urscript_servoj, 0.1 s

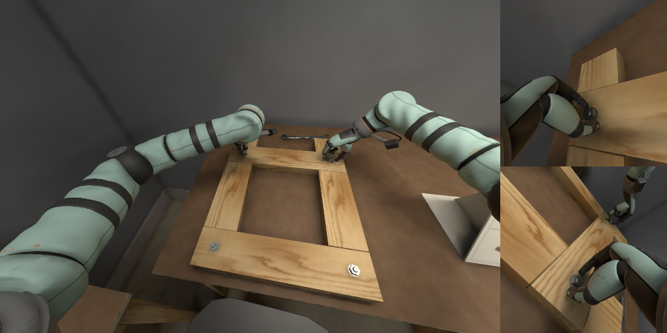R joints 85 46 -66 55 147 -90 -47, 616 -163 50, 0 1 -100, -7 100 1, 15, tips 13 20 104, 12 58 105, 5 36 62. L joints 77 40 -56 90 84 -128 139, 607 147 50, 1 -1 -100, -79 -61 0, 15, tips 13 -20 104, 13 -58 105, 5 -37 62. Torso joints 201. Base. Camera 172 17 460, 66 16 -74, 19 -98 -4
servoj([1.4788, 0.8068, -1.1476, 0.9572, 2.5656, -1.5755, -0.8206]) # right
rq_move(209) # right
set_thumb([0.013, 0.020, 0.104]) # right
set_index([0.012, 0.058, 0.105]) # right
set_middle([0.005, 0.036, 0.062]) # right
servoj([1.3475, 0.6910, -0.9805, 1.5774, 1.4657, -2.2310, 2.4215]) # left
rq_move(209) # left
set_thumb([0.013, -0.020, 0.104]) # left
set_index([0.013, -0.058, 0.105]) # left
set_middle([0.005, -0.037, 0.062]) # left
set_torso([0.201])
set_base([0.000, 0.000, 0.0000])

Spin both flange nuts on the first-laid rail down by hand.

servoj([1.4788, 0.8052, -1.1506, 0.9550, 2.5613, -1.5731, -0.8179]) # right
rq_move(229) # right
set_thumb([0.013, 0.024, 0.104]) # right
set_index([0.013, 0.053, 0.105]) # right
set_middle([0.005, 0.037, 0.062]) # right
servoj([1.3476, 0.6898, -0.9807, 1.5752, 1.4644, -2.2298, 2.4192]) # left
rq_move(230) # left
set_thumb([0.013, -0.025, 0.104]) # left
set_index([0.013, -0.055, 0.106]) # left
set_middle([0.005, -0.037, 0.063]) # left
